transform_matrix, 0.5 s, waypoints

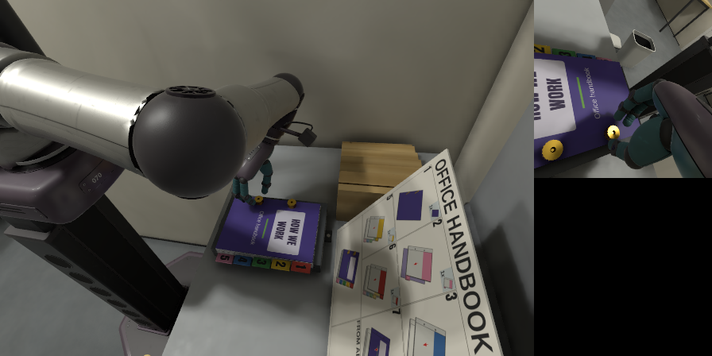R 349 134 77, -1 0 -100, -66 -75 1, 24, tips 15 28 124, 23 67 125, 6 67 125, -10 40 63, -21 39 59. Base. Camera 535 -268 586, -25 64 -72, 97 22 -13
matrix: 0.753 -0.658 -0.005 0.349 -0.658 -0.753 -0.005 0.134 -0.001 0.007 -1.000 0.077; gripper: 0.024; thumb: 0.015 0.028 0.124; index: 0.023 0.067 0.125; middle: 0.006 0.067 0.125; ring: -0.010 0.040 0.063; little: -0.021 0.039 0.059
base: 0.000 0.000 0.000

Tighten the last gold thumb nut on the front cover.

matrix: 0.753 -0.658 -0.005 0.345 -0.658 -0.753 -0.004 0.130 -0.001 0.007 -1.000 0.108; gripper: 0.026; thumb: 0.015 0.027 0.124; middle: 0.007 0.067 0.125; ring: -0.010 0.040 0.066; little: -0.021 0.040 0.059
